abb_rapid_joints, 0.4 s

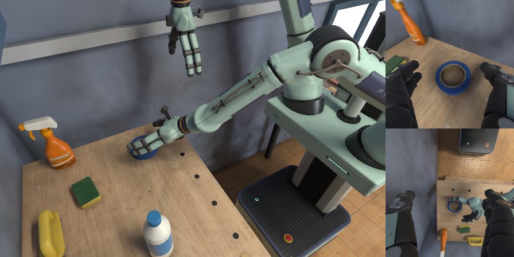R joints -8 14 -12 85 -46 96 -120, 550 -359 1201, 0 0 -100, 0 100 0, 152, tips 0 -92 177, 15 90 178, -15 90 178. L joints -42 67 -19 81 -36 -20 122, 745 -289 968, 58 -62 -53, -76 -64 -9, 138, tips 0 81 177, 15 -80 178, -15 -80 178. Torso joints 534. Camera 879 337 1581, -34 -64 -68, -88 47 0
T_ROB_R: MoveAbsJ [-8.5,14.3,-12.2,85.0,-46.5,96.3,-119.7], vmax, fine, tool0;
T_ROB_R: g_MoveTo 152.3;
T_ROB_R: Set_thumb [0.0,-91.8,176.7];
T_ROB_R: Set_index [15.2,90.1,178.2];
T_ROB_R: Set_middle [-15.2,90.1,178.2];
T_ROB_L: MoveAbsJ [-42.5,67.3,-18.7,81.1,-36.2,-20.3,122.1], vmax, fine, tool0;
T_ROB_L: g_MoveTo 138.0;
T_ROB_L: Set_thumb [0.0,80.9,176.5];
T_ROB_L: Set_index [15.2,-79.7,178.3];
T_ROB_L: Set_middle [-15.2,-79.7,178.3];
Set_torso [534.5];

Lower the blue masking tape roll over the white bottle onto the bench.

T_ROB_R: MoveAbsJ [-8.4,14.3,-12.2,84.8,-46.5,96.4,-119.8], vmax, fine, tool0;
T_ROB_L: MoveAbsJ [-42.3,68.6,-18.6,79.8,-35.8,-20.4,121.9], vmax, fine, tool0;
T_ROB_L: g_MoveTo 135.6;
T_ROB_L: Set_thumb [0.0,77.8,176.5];
T_ROB_L: Set_index [15.2,-77.7,178.3];
T_ROB_L: Set_middle [-15.2,-77.7,178.3];
